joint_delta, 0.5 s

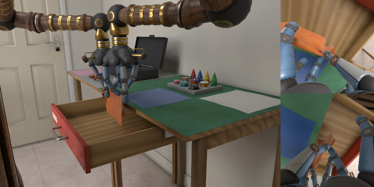R joints -2 66 -93 101 66 -92 -48, 432 231 894, 0 0 -100, -88 47 0, 0, tips 0 -2 177, 116 0 177, 0 16 177, -116 0 177. L joints 89 70 -110 129 62 -88 16, 451 397 876, 0 0 -100, -88 47 0, 0, tips 0 -3 178, 116 0 177, 0 -22 177, -116 0 177. Torso joints 385. Base. Camera -70 -560 1134, 58 78 -26, 80 -60 -3

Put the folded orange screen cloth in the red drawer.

R503492480478488526485500t500506497m500492496r500500500 L495486481477479515493500t500496498i500500500m500507497r500500500 B500500500
